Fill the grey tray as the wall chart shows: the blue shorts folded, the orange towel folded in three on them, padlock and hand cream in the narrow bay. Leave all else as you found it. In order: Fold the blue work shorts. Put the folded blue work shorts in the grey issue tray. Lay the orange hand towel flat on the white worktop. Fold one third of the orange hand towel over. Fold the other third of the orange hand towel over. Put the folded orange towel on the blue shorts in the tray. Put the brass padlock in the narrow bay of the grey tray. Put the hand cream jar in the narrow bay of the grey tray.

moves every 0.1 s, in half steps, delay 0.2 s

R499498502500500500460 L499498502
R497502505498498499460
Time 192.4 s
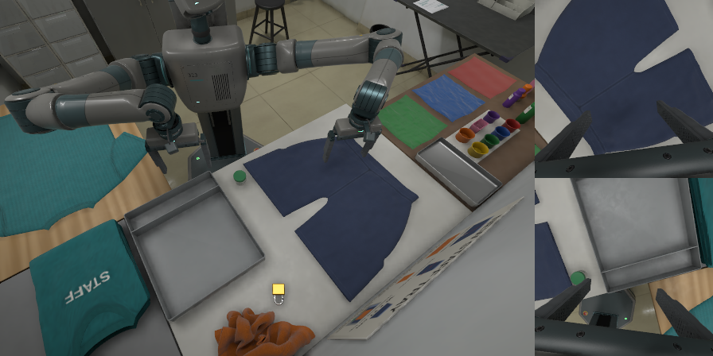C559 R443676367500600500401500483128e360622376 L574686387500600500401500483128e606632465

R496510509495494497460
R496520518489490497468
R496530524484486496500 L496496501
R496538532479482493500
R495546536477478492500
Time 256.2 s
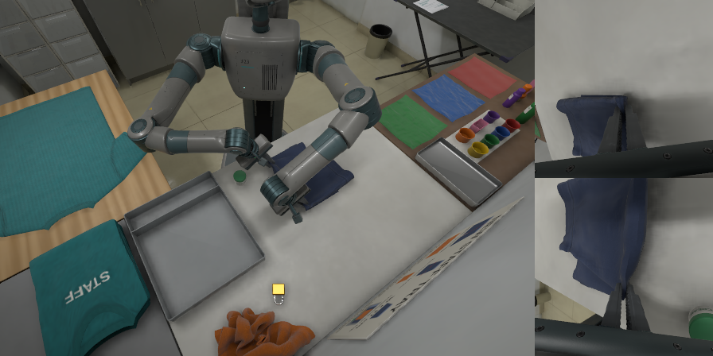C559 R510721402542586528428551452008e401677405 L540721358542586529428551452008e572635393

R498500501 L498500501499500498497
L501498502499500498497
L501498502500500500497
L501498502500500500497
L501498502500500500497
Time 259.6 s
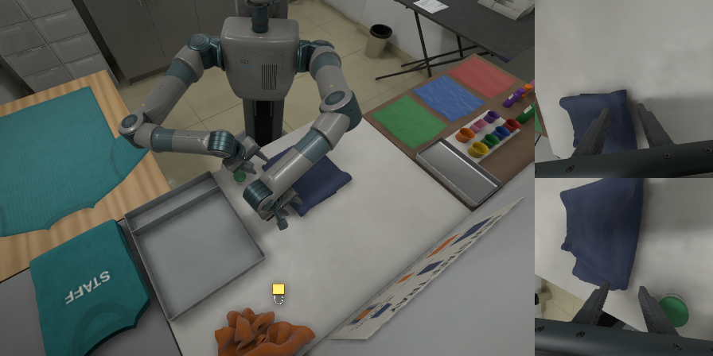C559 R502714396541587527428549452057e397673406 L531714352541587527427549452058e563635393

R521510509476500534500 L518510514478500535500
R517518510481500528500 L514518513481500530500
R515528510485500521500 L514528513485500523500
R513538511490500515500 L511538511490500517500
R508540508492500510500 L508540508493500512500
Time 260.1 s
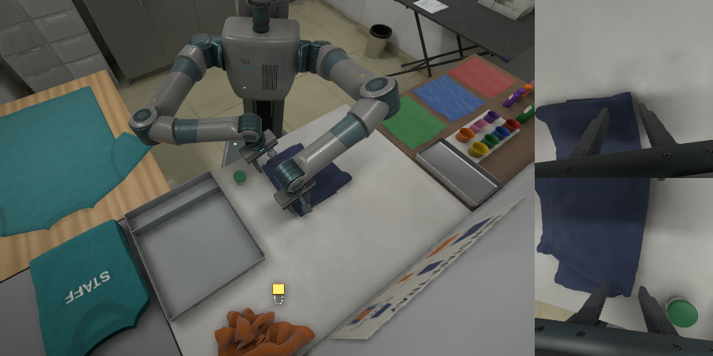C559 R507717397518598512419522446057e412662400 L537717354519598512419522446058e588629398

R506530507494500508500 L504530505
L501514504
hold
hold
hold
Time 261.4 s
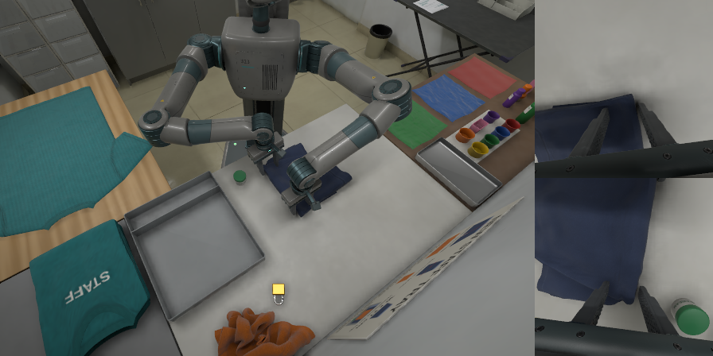C559 R509724399510599507417512445057e418662399 L538724356510599507417512445058e597632400

R499500502 L499500502
R499502502 L499502502
R501504502 L499506502
R501506502 L501508502
R501506502 L501508502
R501508502 L501508504
R501506502 L501508504
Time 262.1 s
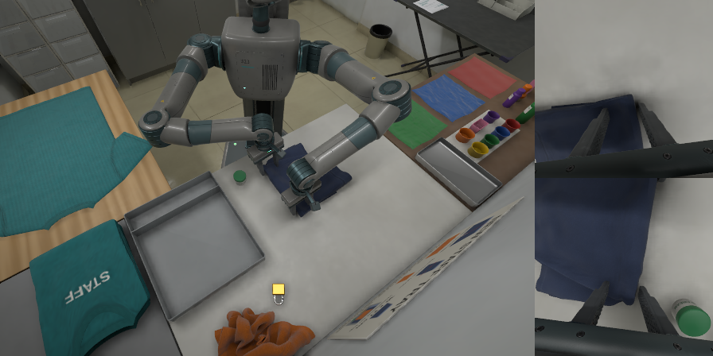C559 R509725399510599507417512445057e418662399 L538725356510599507417512445058e597633400

R499506504 L501508504
R499504502 L501508502
R499504502
hold
R501502502 L499504502
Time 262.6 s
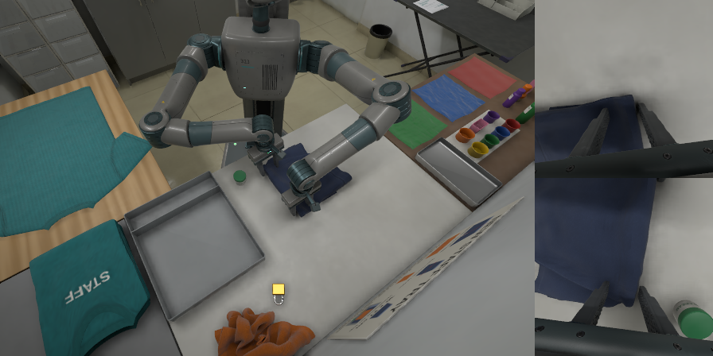C559 R510726399510599507417512445057e418663399 L539726356510599507417512445058e597634400

R501502502
hold
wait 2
R501500504500500500491 L501504504500500500491
R504500505 L504504505
R508500506500500500491 L508504508500500500491
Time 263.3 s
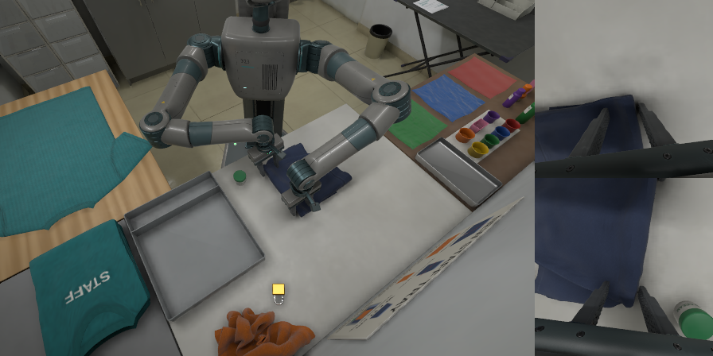C559 R510726399510599507417512445057e418664399 L539726356510599507417512445058e597634400

R508500508500500500491 L511504509
R511502509500500500491 L511504509499500502491
R511502511500500500491 L513504511
R513504511500500500491 L513504511500500500491
R511504509500500500491 L513504511
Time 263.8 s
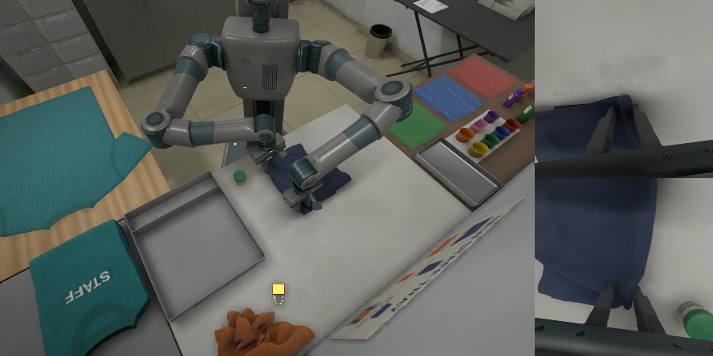C559 R511726400511599507417513445031e420664398 L540726357510599507417512445033e599634400

R508504508500500500491 L511504509500500500491
R506504509 L508504508
R506504509501500502491 L508506506500500500492
L505504505
R501504504501500502495 L505504503500500500495
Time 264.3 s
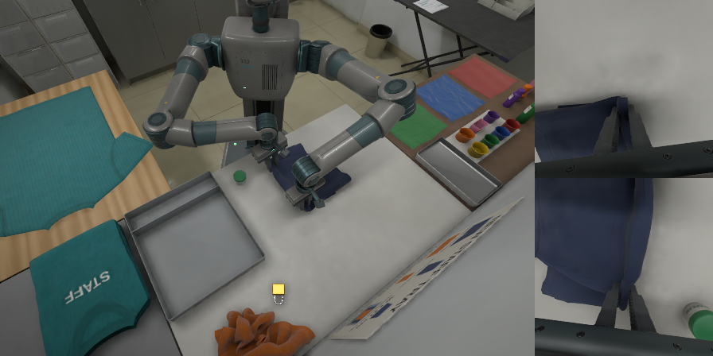C559 R513726401511599506417513445012e422664398 L542726359510599507417512445012e601633402

hold
R499506502500500500496 L502506501
hold
R499506502500500500496 L501506502499500498496
hold
hold
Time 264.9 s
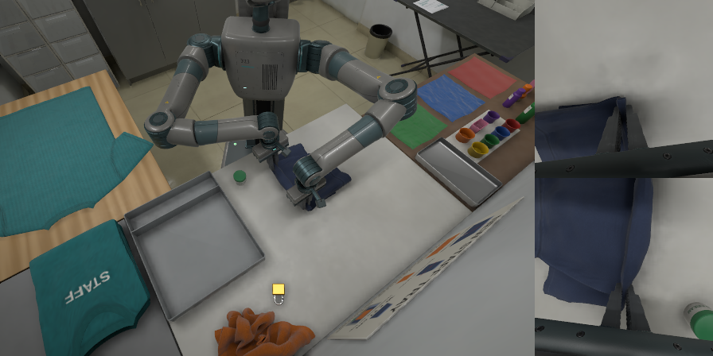C559 R514726402510599506417512445009e423663398 L543726359509599507417512445011e602633402

hold
R501494504 L505494505
R504482505501500502500 L508482506499500502500
R509462510499500502500 L513462509
R514444513 L513444511497500503492
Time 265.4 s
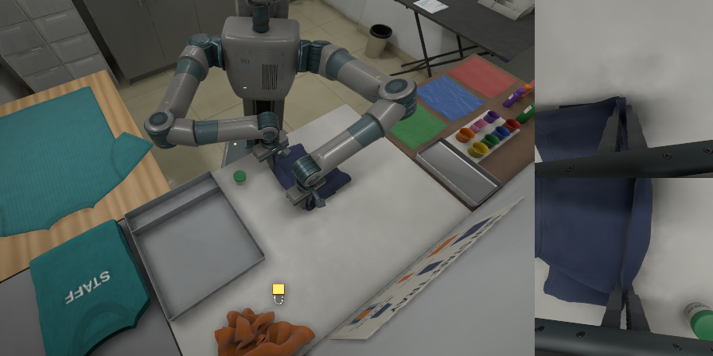C559 R514725402510599507417512445008e423663398 L543725359510599507417512445010e602633402

R514426515497500505500 L514426513497500503500
R514418515497500505500 L514416515497500503500
R512414513497500505500 L512410513497500505500e520458528
R509410512497500505500 L511408511
R505410511497500505500 L505408511497500505500
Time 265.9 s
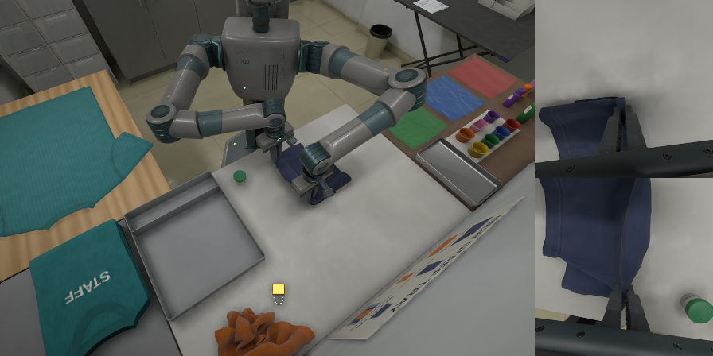C559 R517713404507600505417509445008e427655397 L546713361507600505417509445009e607628406

R501408510497500505500 L502408508
R496410509497500505500 L498408509497500503500
R495408512 L494408510499500502500
R490410515499500502500 L489408513499500502500e495462518
R486410518499500502500 L486410516499500502500e490460517
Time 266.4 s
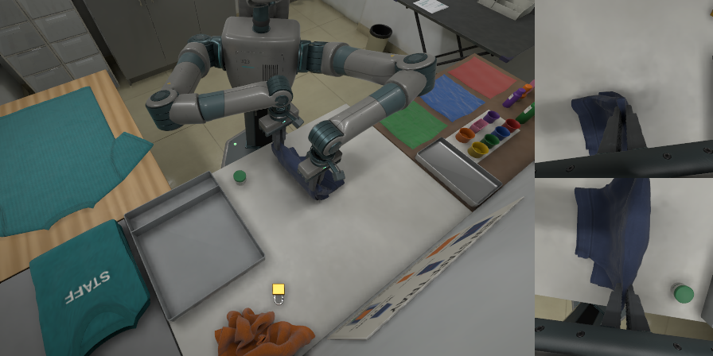C559 R518695405504600503417505445008e431642399 L547695362505600503417505445009e611620412

R481412522e495438518 L481412522499500502500e488458518
R478414525499500502500e488422526 L478414525499500502500
R474416528499500504500e482412534 L474414528499500502500
R471416529e480420534 L471416529499500502500
R467418532499500502500e479434531 L467418530
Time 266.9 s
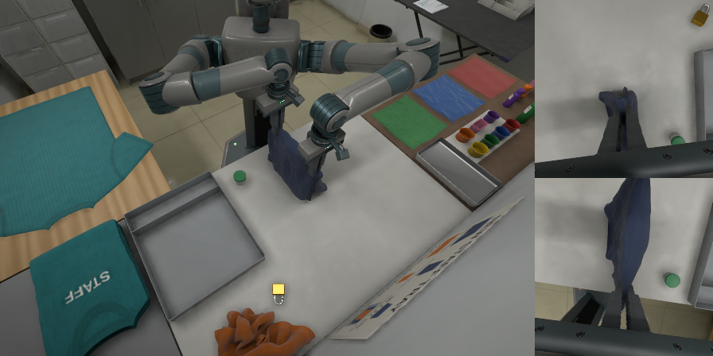C559 R515677409503600502417503445008e431629402 L544677366502600502417503445009e610611417

R465420530499500502500e474434534 L465420530499500502500
R465426530499500502500e472428541 L463424531
R466432528499500502500e473436538 L466434528499500502500
R471446524499500502500e477456529 L471446524
R476458519 L476458517499500502500
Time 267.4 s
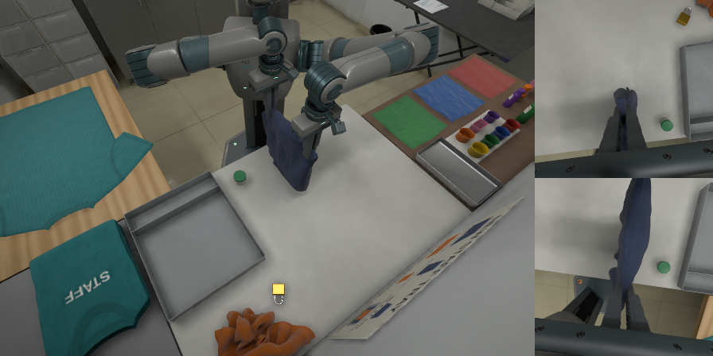C559 R509661415501600501417501445008e426613410 L537661372501600501417501444009e606603420

R484476511 L484474511
hold
hold
hold
hold
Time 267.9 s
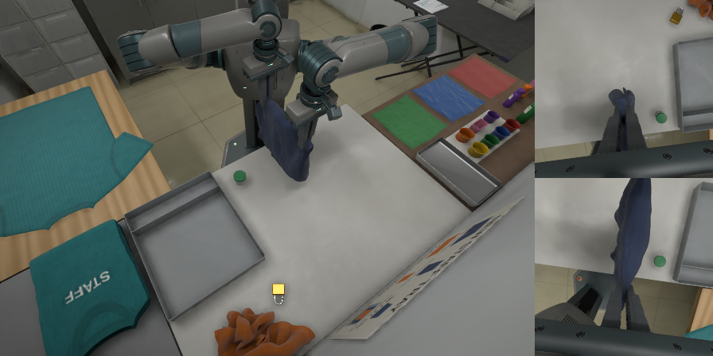C559 R505654417500600501417500445008e423606414 L534654374500600500417500444009e603599422

hold
R497498505
L497498503
hold
hold
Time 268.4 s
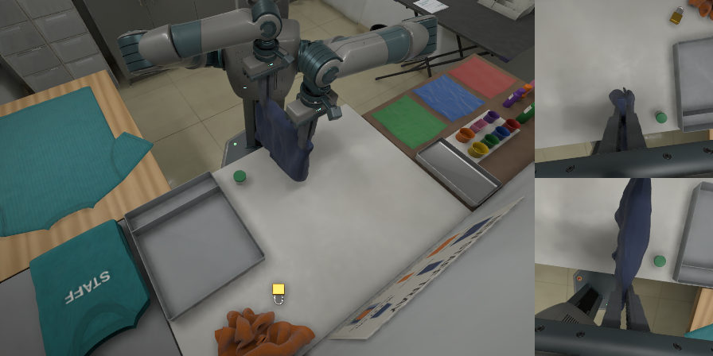C559 R505654417500600501417500445008e423606414 L534654374500600500417500444009e603599422

hold
hold
B504498500
B511493500
B522487500
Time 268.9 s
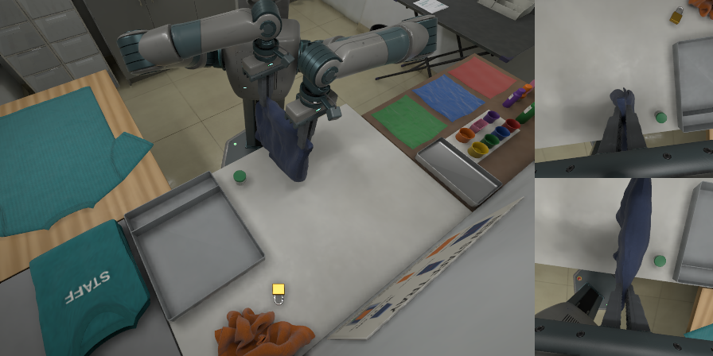C559 R505654417500600501417500445008e423606414 L534654374500600500417500444009e603599422

B532481500
B541476500
B548471500
B553469500
B556467500
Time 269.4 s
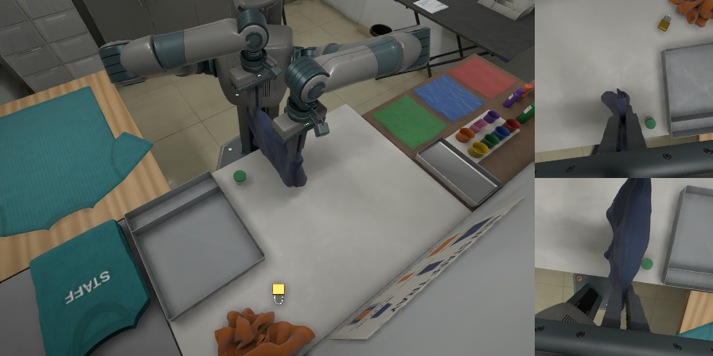C559 R495654403500600501417500445008e415607403 L524655360500600500417500444009e595599410

B556467500
B556466500
B554468500
B550470500
B543475499
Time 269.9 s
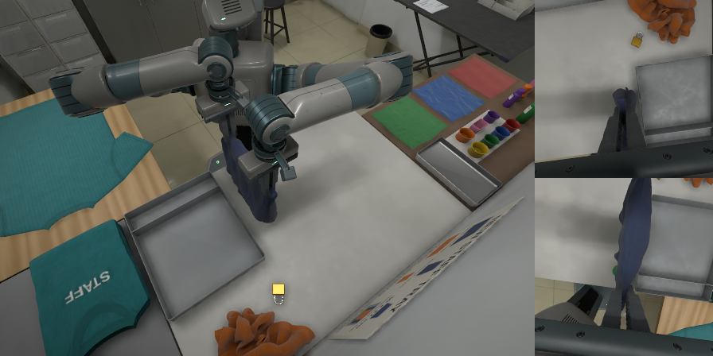C559 R477654376500600501417500445008e397606376 L505654333500600500417500444009e577599383

B535479499
B526485500
L502494508498500501500 B516490501
L502496506
hold
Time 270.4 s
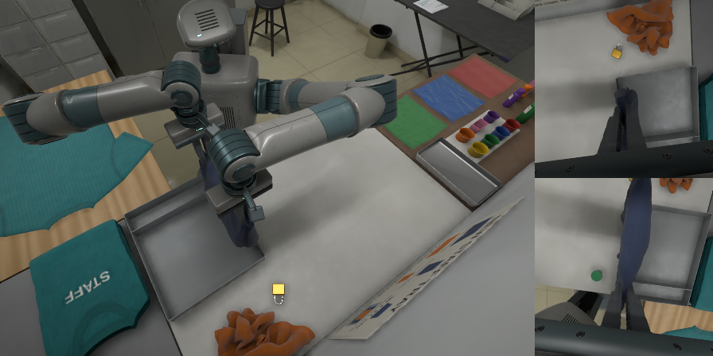C559 R464654358500600501417501445008e383606356 L492654315500600501417501444009e563599363

hold
hold
hold
hold
hold
